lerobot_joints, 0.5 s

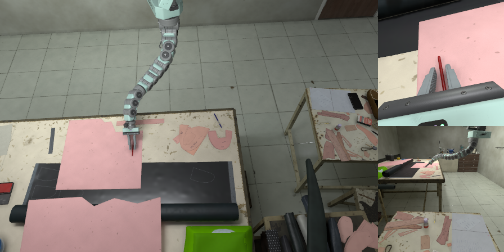R joints 25 22 16 6 -134 17 -45, 762 -545 89, 74 -26 -63, -33 -95 1, 24. Torso joints 150. Base. Camera 1708 -473 1797, -48 18 -86, 38 93 -1
{"j1.pos": 25.0, "j2.pos": 21.5, "j3.pos": 15.8, "j4.pos": 6.4, "j5.pos": -133.7, "j6.pos": 17.5, "j7.pos": -45.0, "grip.pos": 22, "t1.pos": 150.4, "forward.pos": 0.0, "left.pos": 0.0, "turn_left.pos": 0.0}

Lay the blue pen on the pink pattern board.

{"j1.pos": 16.2, "j2.pos": 20.3, "j3.pos": 21.2, "j4.pos": 9.8, "j5.pos": -133.5, "j6.pos": 20.8, "j7.pos": -34.2, "grip.pos": 26, "t1.pos": 150.4, "forward.pos": 0.2, "left.pos": -0.1, "turn_left.pos": 0.0}
